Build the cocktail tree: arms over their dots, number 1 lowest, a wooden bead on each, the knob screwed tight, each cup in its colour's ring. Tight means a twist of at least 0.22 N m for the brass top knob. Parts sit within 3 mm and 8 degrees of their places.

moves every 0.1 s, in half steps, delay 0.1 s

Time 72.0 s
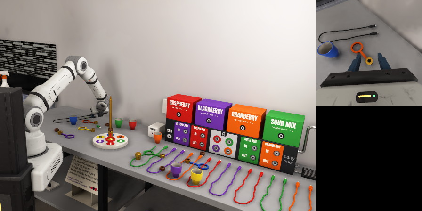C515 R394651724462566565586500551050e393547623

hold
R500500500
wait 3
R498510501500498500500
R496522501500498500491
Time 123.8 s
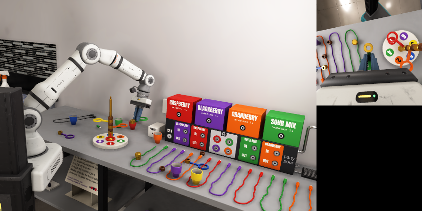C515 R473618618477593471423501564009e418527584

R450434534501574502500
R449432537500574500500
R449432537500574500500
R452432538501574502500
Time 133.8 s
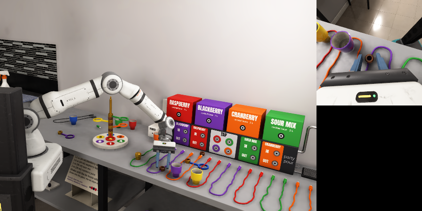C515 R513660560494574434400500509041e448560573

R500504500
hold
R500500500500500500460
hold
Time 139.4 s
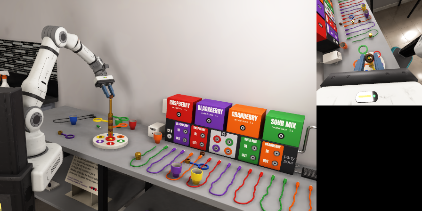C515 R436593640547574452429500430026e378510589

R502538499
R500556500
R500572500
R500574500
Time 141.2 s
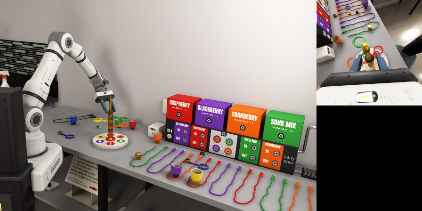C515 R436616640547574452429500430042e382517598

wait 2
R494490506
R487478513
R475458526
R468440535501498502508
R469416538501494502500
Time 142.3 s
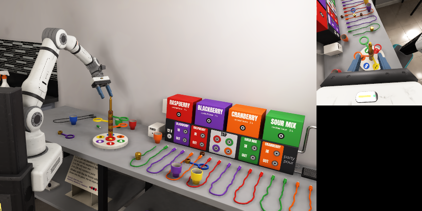C515 R430593649548577457433500426050e376511592

R584446450508478512500
R602476439505480509500
R611500436504484505500
R613524435503488501500
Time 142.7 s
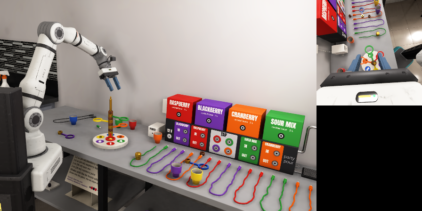C515 R445582640547583469445500417050e379505579

R614538437500492500500
R610550439499494498500
R611558441
R607564442499498496500
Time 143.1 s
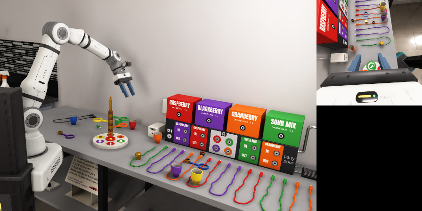C515 R468589627548583473450500413050e386506575

R605568443496498495500
R604570445
R604572447498500494500
R604574447497502492500
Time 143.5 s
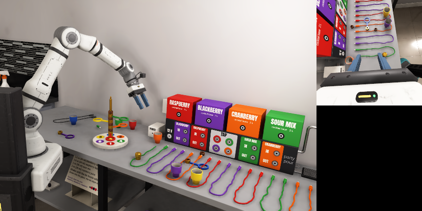C515 R489602616550582472452499412050e399511576

R603576448497502492500
R603576448497500492500
R603578448497500492500
R601580448495500493500
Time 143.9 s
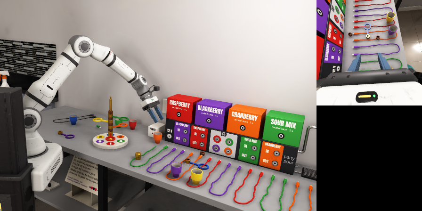C515 R510616605553580470451500413050e414520578

R599580449496502495500
R599582449498502494500
R597582451498500494500
R587580457498500494500
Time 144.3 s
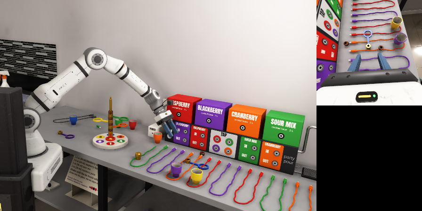C515 R530632594555577468450500413050e430534577

R574572464498500494500
R552558473
R535542484499500496500
R520528491
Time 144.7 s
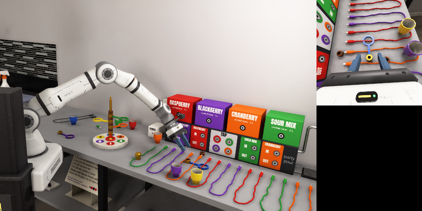C515 R546646586557575467450500413050e441549575

R511520494
R506512498
R502508499
hold
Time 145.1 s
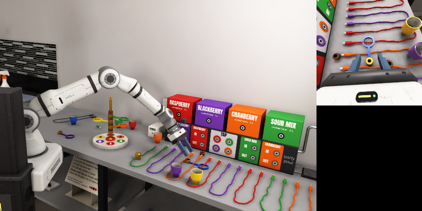C515 R549651585558574467450500413050e444553575

hold
hold
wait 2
R499510503
R499524503500500500491
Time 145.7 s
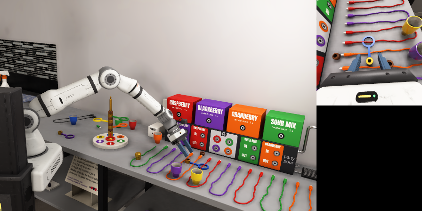C515 R549651585558574467450500413050e444554575

R499538504500502500500
R499542504
R499538503
R500526500
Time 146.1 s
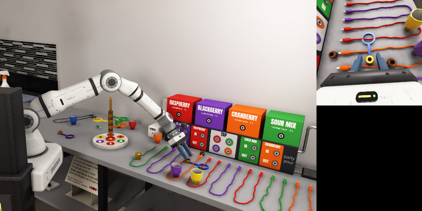C515 R548657586558574466449500414041e446558576

R500516500
R500508500
R500504500
hold
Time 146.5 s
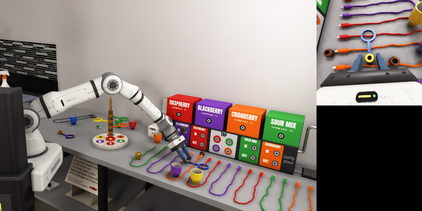C515 R548661586558574466449500414041e447561577

R499500498500500500460
hold
hold
hold
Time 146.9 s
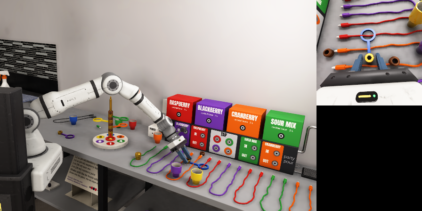C515 R548662586558574466450500414034e447561577

hold
hold
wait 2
R500490500
R496478501500504500500
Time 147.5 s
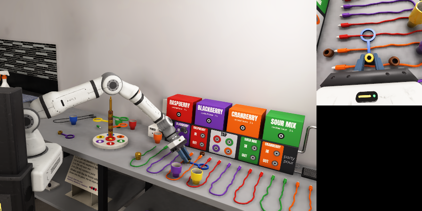C515 R548662586558574466450500414027e447561577

R483462500500514500500
R466454499500526500500
R444446498500540500500
R428442500500554500500
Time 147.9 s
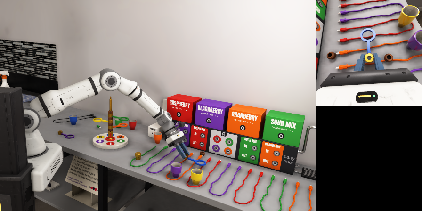C515 R544654585553574460439500420027e444556578

R413438500500564500500
R405440501501570502500
R401442500499574503500
R399444503499574503500
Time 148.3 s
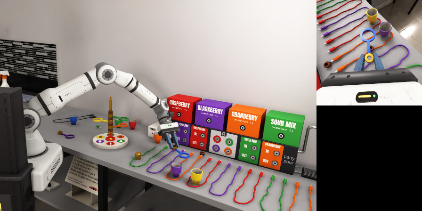C515 R526642585531575441411501454027e439550582

R400446505498574501500
R401446507500574500500
R401448509501574502500
R405448512501574502500
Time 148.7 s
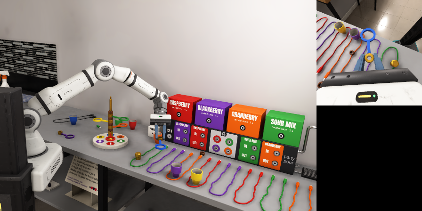C515 R507631586499575433400501503027e436546584

R412448514501574502500
R417450516501574502500
R422452520499574503500
R428452523498574501500
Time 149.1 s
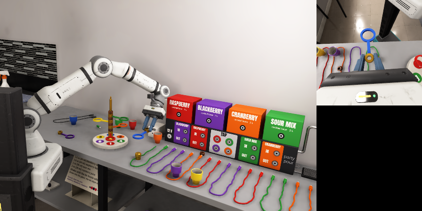C515 R489621589466575443414500551027e434542582

R433452525500574500500
R438450528501574502500
R445452532501574502500
R452454533501574502500
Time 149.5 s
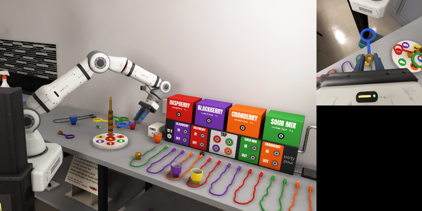C515 R476612595443574466449500586027e432536577

R459454535500574500500
R464454536500574500500
R471454540500574500500
R476454542503574501500
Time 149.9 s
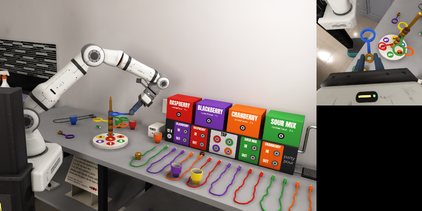C515 R467603602433575498497501600027e427528570

R483456542503574501500
R487456543500572500500
R490458546500572500500
R489458548500572500500
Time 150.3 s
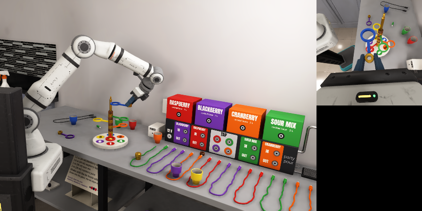C515 R464594611441575531546500589027e418518563

R487462547502572499500
R481462549502572499500
R472468554500572500500
R463472557500568500500
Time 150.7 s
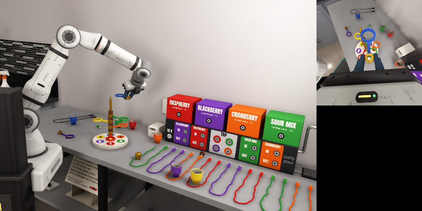C515 R461586621463574556584500555027e404508558

R454484556500556500500
R449494549500542500500
R454502539500526500500
R462506530500514500500
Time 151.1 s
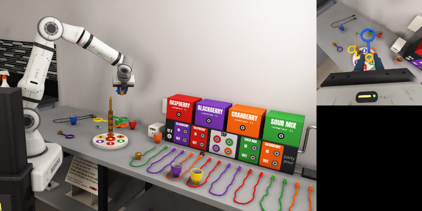C515 R452584631486575565598500521027e386501555

R473506520
R483506512
R489502506503500501500
R494502502
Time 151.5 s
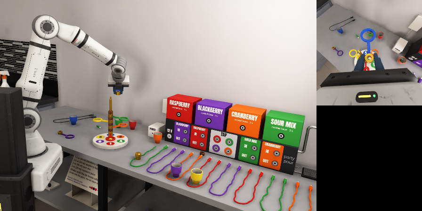C515 R447585635488575565598500517027e381499554

hold
R500500500
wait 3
R490500508499500498500
R477502514
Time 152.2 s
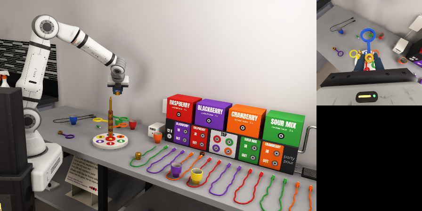C515 R446585635488574566599500517027e381499554

R462504526
R455506530
R459508529500498500500
R467508522
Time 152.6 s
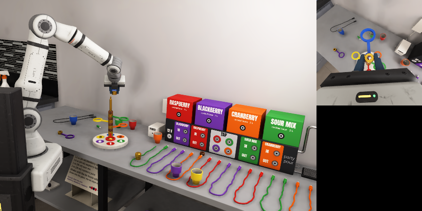C515 R440586640489575566599499517027e378499554

R481512513
R489516506
R496520501
R500522500
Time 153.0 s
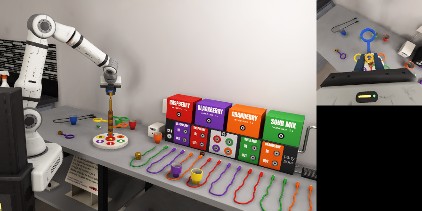C515 R435589643488575566598499518027e377499555

R502524499
R502524499
R500524500
R500528500
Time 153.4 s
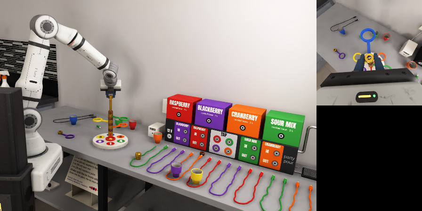C515 R435593643488574566598500518027e379499557

R500542500
R500556500
R500560500
R500554500
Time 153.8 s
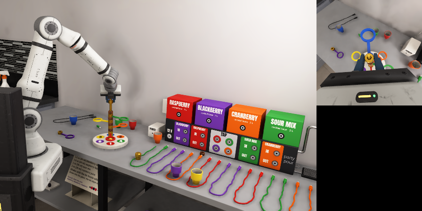C515 R435602643488574566598499518027e383501559

R500540500
R500528500
R500514500
R500510500
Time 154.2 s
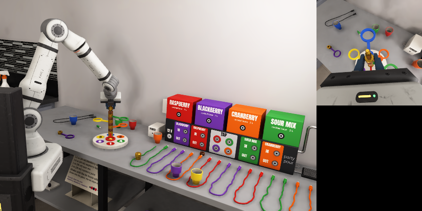C515 R435610643488574566598499518027e388503563

hold
hold
hold
R500500500500500500513
hold
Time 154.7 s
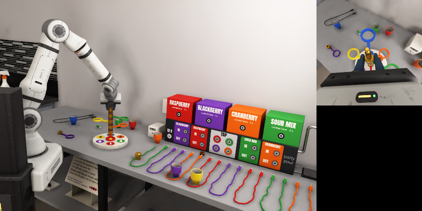C515 R435612643488574566598499518027e389503563

hold
hold
hold
hold
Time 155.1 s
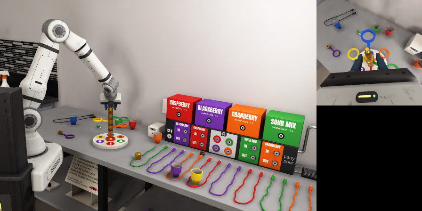C515 R435612643488574566598499518040e389503564

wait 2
R501490491
R502480482
R506470468498498501500
R513466459498494501500
R531474449495484498500
